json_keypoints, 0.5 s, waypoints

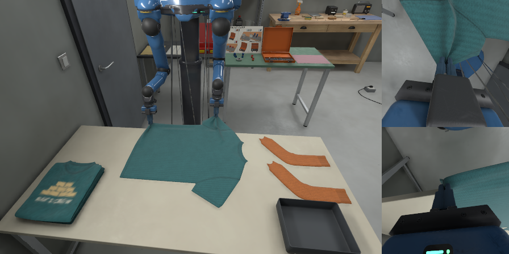R 319 -239 29, 21 0 -98, -1 100 0, 4. L 205 215 39, 20 0 -98, 1 -100 1, 6. Base. Camera 1453 207 907, -78 -11 -62, -12 99 -3
{"right": {"points": [293.7, -238.8, 145.9, 318.7, -250.4, 28.5, 318.5, -226.8, 28.5]}, "left": {"points": [180.9, 215.5, 156.8, 205.3, 202.0, 39.4, 205.2, 228.1, 39.2]}, "base": [0.0, 0.0, 0.000]}

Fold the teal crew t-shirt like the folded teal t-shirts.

{"right": {"points": [297.4, -238.7, 151.2, 320.2, -249.8, 33.3, 320.0, -227.3, 33.3]}, "left": {"points": [184.4, 214.5, 168.7, 207.8, 201.2, 50.9, 207.6, 228.7, 51.0]}, "base": [0.0, -0.1, 0.000]}
